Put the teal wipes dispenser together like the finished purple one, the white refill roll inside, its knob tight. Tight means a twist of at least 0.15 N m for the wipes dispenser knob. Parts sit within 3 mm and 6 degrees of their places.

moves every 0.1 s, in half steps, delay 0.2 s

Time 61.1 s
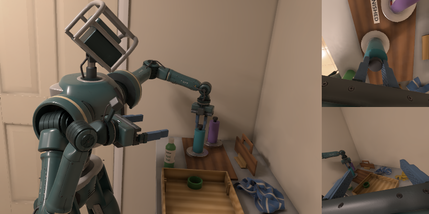C520 R502586457580506560560501420110e436654417 L568661638501600500588499453029e495591652

L500500500500616500500
L500500500500614500500
L500500500500614500500
L500500500500614500500
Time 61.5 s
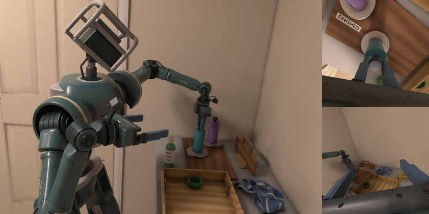C520 R502586457580506560560501420110e436654417 L568661638502600500524499403029e495591652

L500500500500614500500
L500500500500614500500
L500500500500616500500
L500500500500616500500
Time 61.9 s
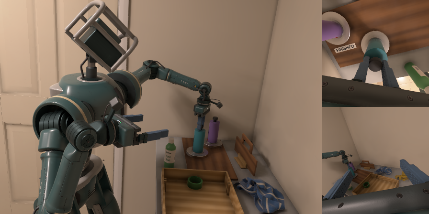C520 R502586457580506560560501420110e436654417 L568661638502600500445501416029e495592652

L500500500500614500500
L500500500500614500500
L500500500500614500500
L500500500501614498500
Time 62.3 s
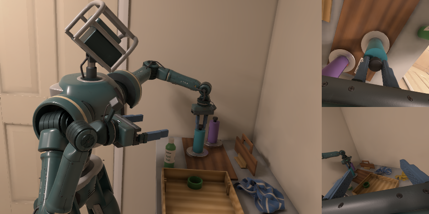C520 R502586457580506560560501420110e436654417 L568661638501600500401501485029e495592653

L500500500501614498500
L500500500500616500500
L500500500500614500500
L500500500500606500500
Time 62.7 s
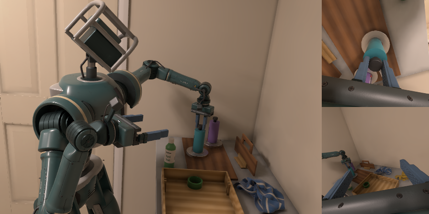C520 R502586457580506560560501420110e436654417 L568661638502600500422501563029e494592653

L500500500500592500500
L500500500500556500500
L500500500500522500500
hold
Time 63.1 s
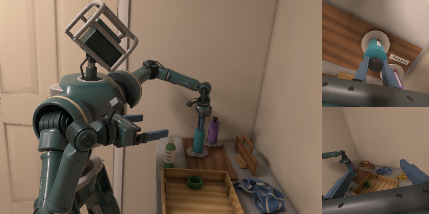C520 R502586457580506560560501420110e436654417 L568661638502600500487501599029e494592653

hold
L500500500500468500506
L500500500500436500500
L500500500500410500500
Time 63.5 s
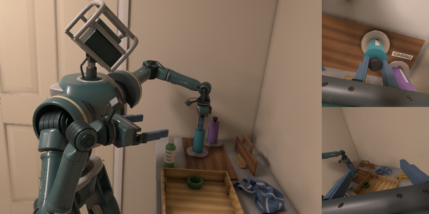C520 R502586457580506560560501420110e436654417 L568661638502600500497500600029e494592653

L500500500500396500500
L500500500500388500500
L500500500500386500500
L500500500500386500500
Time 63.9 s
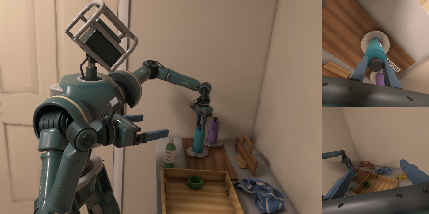C520 R502586457580506560560501420110e436654417 L568662638502600500442501581035e495592653

L500500500500386500500
L500500500498384499500
L500500500498384499500
L500500500500386500500
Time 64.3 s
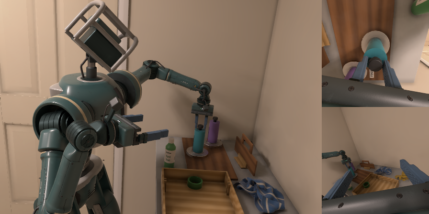C520 R502586457580506560560501420110e436654417 L568661638502600500401502512035e495592652

L500500500500386500500
L500500500500386500500
L500500500500386500500
L500502500500386500500
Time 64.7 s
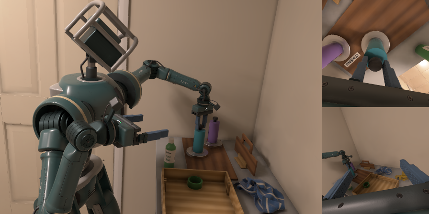C520 R502586457580506560560501420110e436654417 L568662638502600500425501434035e495591652

L500500500498386499500
L500500500498386499500
L500500500500388500500
L500500500500400500500
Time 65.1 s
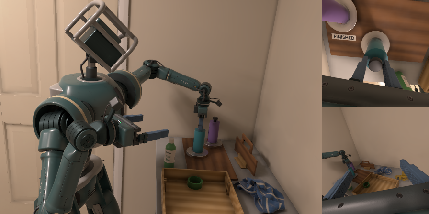C520 R502586457580506560560501420110e436654417 L568662638502600500498500400035e495591652

L500500500500426500491
L500500500500484500500
L500500500500544500500
L500500500500586500495
